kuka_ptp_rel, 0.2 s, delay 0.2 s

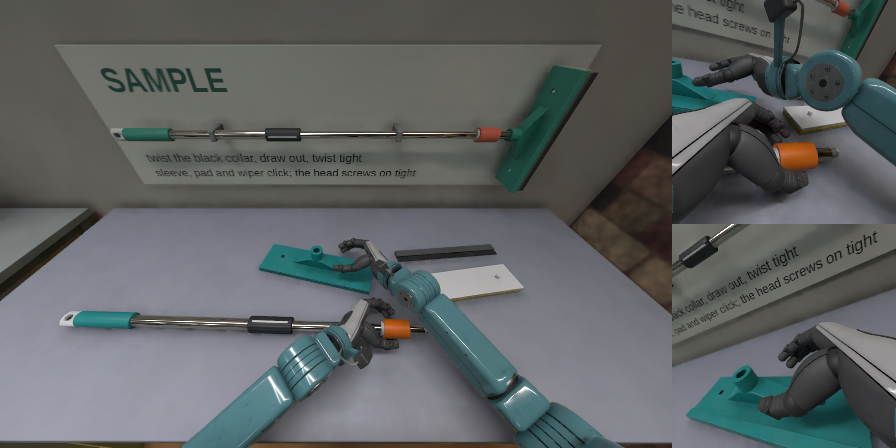R joints 27 17 -34 97 27 -31 73, 567 -13 61, 22 88 -41, 97 -24 0, 57, tips 15 11 124, 22 83 126, 4 83 125. L joints 14 9 -51 113 2 -46 77, 390 -120 33, 0 -83 -56, -100 -1 0, 54, tips 15 -13 125, 22 -81 126, 4 -81 126. Torso joints 270. Base. Head 0 41. Camera 167 0 532, 75 0 -66, 0 -100 0

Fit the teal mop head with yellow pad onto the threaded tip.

R: PTP_REL {A1 0.03, A2 -0.03, A3 -0.02, A4 -0.06, A5 -0.01, A6 0.00, A7 -0.01}
R: GRIP(57.8)
L: PTP_REL {A1 0.73, A2 -0.25, A3 -0.58, A4 -1.61, A5 0.79, A6 1.17, A7 -0.53}
L: GRIP(52.4)
L: SET_thumb({thumb_x -0.1, thumb_y -1.5, thumb_z 0.0})
L: SET_index({index_x 0.1, index_y 1.0, index_z 0.0})
L: SET_middle({middle_x 0.0, middle_y 1.5, middle_z 0.0})
